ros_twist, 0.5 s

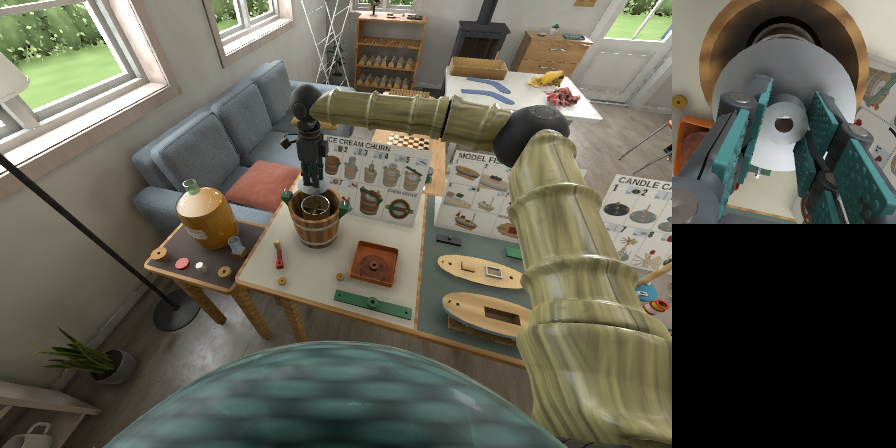R 761 85 1036, 0 0 -100, 97 -25 0, 28. Base. Head 1 49. Camera 128 1 1540, 66 1 -75, 2 -100 0

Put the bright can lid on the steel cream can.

twist: {linear: {x: 0.000, y: 0.000, z: -0.054}, angular: {x: 0.00, y: 0.00, z: 0.00}}
gripper: {position: 0.000}
cmd_vel: {linear: {x: 0.000, y: 0.000}, angular: {z: 0.000}}
head: {pan: 0.00, tilt: 0.00}
